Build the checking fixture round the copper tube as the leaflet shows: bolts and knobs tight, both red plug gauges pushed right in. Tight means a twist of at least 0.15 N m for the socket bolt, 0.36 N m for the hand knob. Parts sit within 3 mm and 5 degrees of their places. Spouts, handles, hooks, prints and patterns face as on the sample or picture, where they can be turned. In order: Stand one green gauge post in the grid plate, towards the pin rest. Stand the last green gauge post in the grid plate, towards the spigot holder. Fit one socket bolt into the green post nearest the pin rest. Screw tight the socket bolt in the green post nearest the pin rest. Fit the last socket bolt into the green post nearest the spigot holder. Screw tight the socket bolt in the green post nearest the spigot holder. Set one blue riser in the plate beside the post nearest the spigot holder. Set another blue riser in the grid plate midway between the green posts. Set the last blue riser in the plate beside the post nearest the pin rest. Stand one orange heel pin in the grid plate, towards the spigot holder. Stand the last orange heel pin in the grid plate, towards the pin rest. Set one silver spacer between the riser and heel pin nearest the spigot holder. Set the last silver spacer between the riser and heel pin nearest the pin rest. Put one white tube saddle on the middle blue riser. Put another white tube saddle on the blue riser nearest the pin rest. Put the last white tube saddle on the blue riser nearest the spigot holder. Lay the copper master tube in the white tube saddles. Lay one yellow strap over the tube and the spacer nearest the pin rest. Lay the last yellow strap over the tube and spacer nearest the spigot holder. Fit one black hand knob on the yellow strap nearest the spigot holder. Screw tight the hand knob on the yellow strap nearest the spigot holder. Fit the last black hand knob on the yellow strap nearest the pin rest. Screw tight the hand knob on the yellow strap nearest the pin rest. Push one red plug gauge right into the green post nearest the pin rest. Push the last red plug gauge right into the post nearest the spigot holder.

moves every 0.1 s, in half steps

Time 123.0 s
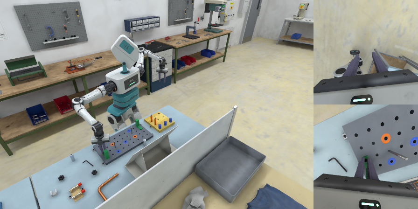C534 R389777492500600500598500519011e338693545 L512743735500600500591500458050e453663779

hold
R502500499500546500500
R502500499500594500500
R502500499500610500500
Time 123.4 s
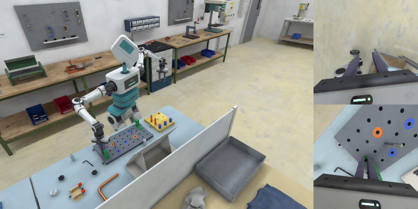C534 R388777492500600500597500474011e338693545 L512743735500600500591500458050e453663779

R502500499500610500500
R502500499500612500500
R502500499499612498500
R502500499498612499500
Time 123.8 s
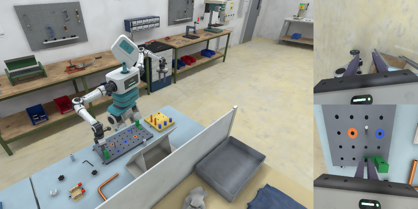C534 R389777492500600500545500411011e338693545 L512743735500600500591500458050e453663779

R500500500498612501500
R500500500500610500500
R502500499500610500500
R502500499500612500500
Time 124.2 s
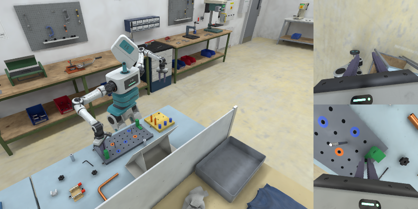C534 R389777492499600500463500407011e338693545 L512743735500600500591500458050e453663779

R502500499499612498500
R500500500499612498500
R500500500499612498500
R500500500500612500500
